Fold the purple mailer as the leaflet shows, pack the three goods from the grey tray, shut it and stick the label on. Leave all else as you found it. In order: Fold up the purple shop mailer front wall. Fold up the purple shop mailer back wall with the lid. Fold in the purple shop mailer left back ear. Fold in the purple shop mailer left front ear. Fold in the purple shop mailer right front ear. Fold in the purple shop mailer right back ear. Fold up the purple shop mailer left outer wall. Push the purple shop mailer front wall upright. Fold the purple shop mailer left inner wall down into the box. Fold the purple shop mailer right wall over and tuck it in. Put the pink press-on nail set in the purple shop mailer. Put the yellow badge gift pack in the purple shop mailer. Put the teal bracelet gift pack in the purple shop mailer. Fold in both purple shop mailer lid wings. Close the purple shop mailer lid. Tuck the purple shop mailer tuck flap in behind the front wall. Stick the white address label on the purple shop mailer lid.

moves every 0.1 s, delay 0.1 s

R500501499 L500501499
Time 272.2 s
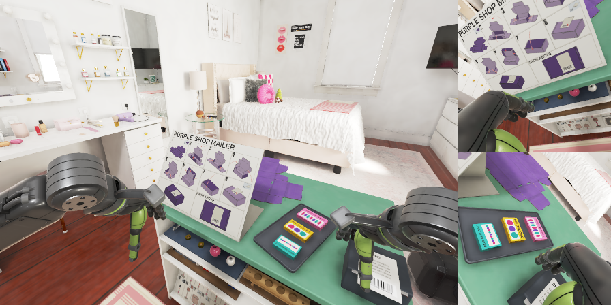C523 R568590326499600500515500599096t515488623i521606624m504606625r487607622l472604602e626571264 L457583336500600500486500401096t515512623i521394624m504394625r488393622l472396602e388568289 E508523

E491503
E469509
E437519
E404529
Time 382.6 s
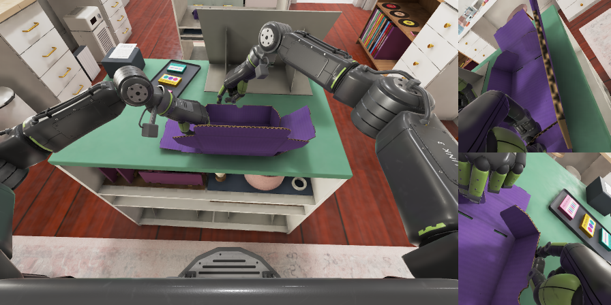C555 R509608377510599497403511522000t532578594i529610621m505540564r490538559l478537554e573559315 L479610344498600509403501475000t515460624i521448625m506449624r490457555l478458551e397574293 E500555

R501496491
R501497490
R500498490
R500498490
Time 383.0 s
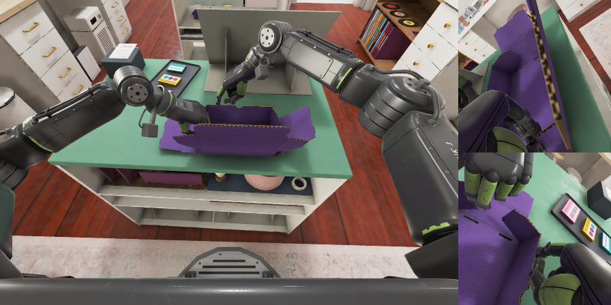C555 R509606374510599498403511522000t532578594i528610621m505540564r490538559l478537554e576558315 L479610344498600509403501475000t515460624i521448625m506449624r490457555l478458551e397574293 E500555

R501498491
R500499494i501500500
hold
R500501498i502500501
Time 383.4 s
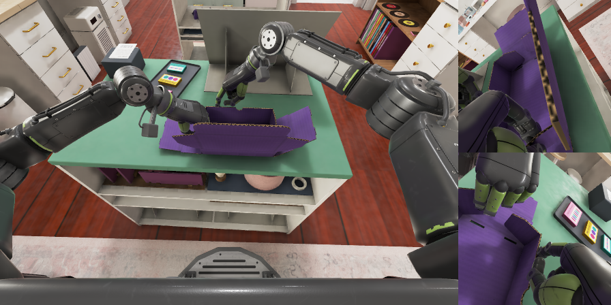C555 R509605371510599498403511522000t532578594i528610621m505540564r490538559l478537554e579558314 L479610344498600509403501475000t515460624i521448625m506449624r490457555l478458551e397574293 E500555

hold
Lt500463479i499516492
Ri502501499 L500501500499500501500
Ri502501500 L500502503493500501500
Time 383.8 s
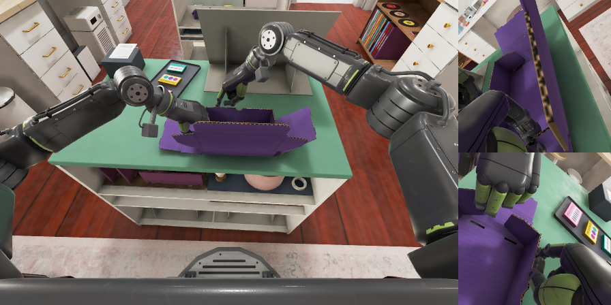C555 R509605371510599498403511522000t532578594i528610622m505540564r490538559l478537554e579558314 L479610344498600509403501475000t514460624i520448624m506449624r490457555l478458551e397574293 E500555

Ri502501499 L501504506487500501500t500463479i501518491
Ri502501499 L502505507484500501500
Ri502499500 L501506507483499501500
Ri502500499 L501507506484500501500i498513494
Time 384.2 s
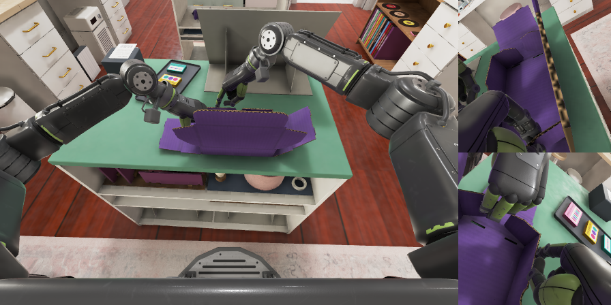C555 R509605371510599498403511522000t532578594i529611621m505540564r490538559l478537554e579558314 L479611346498600492403496475000t514461624i522449624m506449624r490457555l478458551e402574297 E500555

Ri501499500 L501507506485500501500i498512495
Ri500498500 L501505503491500501500
Ri500499500
Li496510496
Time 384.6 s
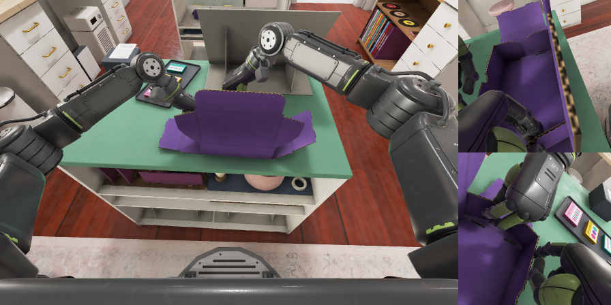C555 R509605371511599498403511522000t532578594i530610621m505540564r490538559l478537554e579558314 L479613348497596472403490477000t514461624i525449625m507449624r490457555l478458550e409574302 E500555

hold
R501499500
R502493503500502500500 L500504499i497512494
R504485506500504501500
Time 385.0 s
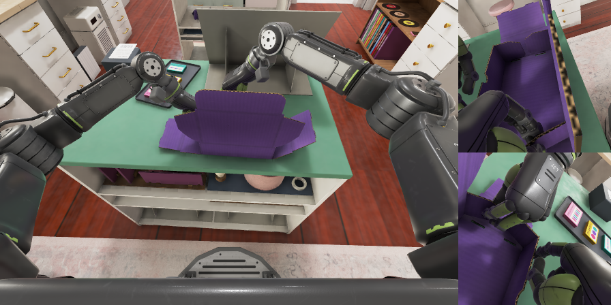C555 R509605371510599498403511522000t532578594i529609621m505540564r490538559l478537554e579558314 L480613348497596472403490477000t514460624i523448625m506449624r490457555l478458550e409574302 E500555

R511480504i499500500e506487499
R521478499501501502500e518486496 L500504499499500501500
R533480494501499503500e531489490
R543483490500499504500e537496486 Le500498501
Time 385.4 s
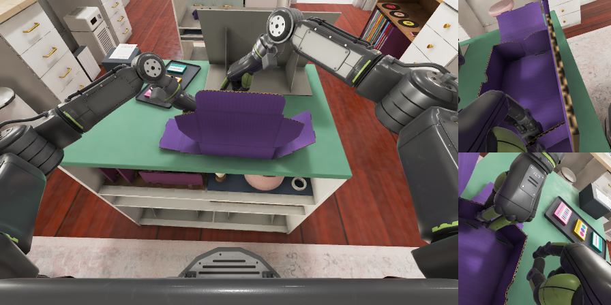C555 R514597373509600498404509526000t532578594i529609621m505540564r490538559l478537554e583554314 L480613348497596472403490477000t514460624i523448625m506449624r490457555l478458550e409575302 E500555

R547484488500499504500e539498482
R546484488501498504500
R546487485501498505500
R545488484501499505500
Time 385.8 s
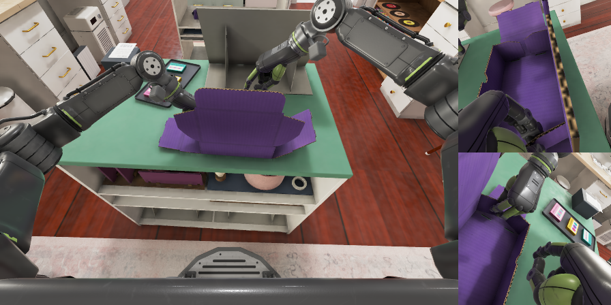C555 R535588368502600500403502523000t532578594i529609621m505540564r490538559l478537554e603553303 L479612348497596472403490477000t514460624i523448625m506449624r490457555l478458550e409574302 E500555

R545493480500499506500
R544496477500498508500
R544498476501498508500e533505464
R544499475501498508500e530502463
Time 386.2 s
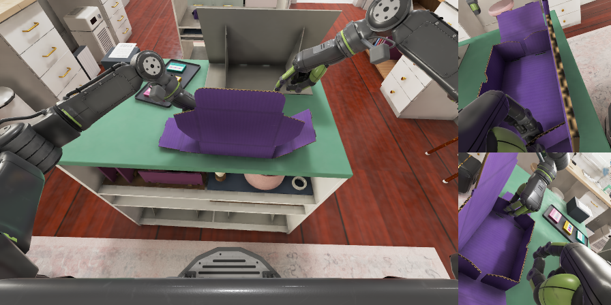C555 R552585361493600502403493522000t532578594i529609621m505540564r490538559l478537554e615555294 L479612348497596472403490477000t514460624i523448625m506449624r490457555l478458550e409574302 E500555

R544499475501499508500e526500465
R540500476501499508500 Lt502463479m498520487
R524499485501499505500
R508500495
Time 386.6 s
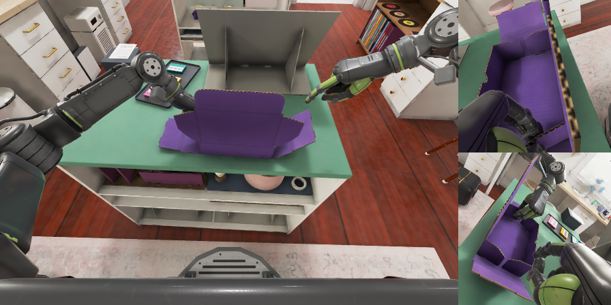C555 R571584350481598505404480519000t532578594i529609621m505540564r490538559l478537554e627557277 L479613348497596472403490477000t514460624i523449625m506449624r490457555l478458550e409574303 E500555

hold
hold
hold
hold
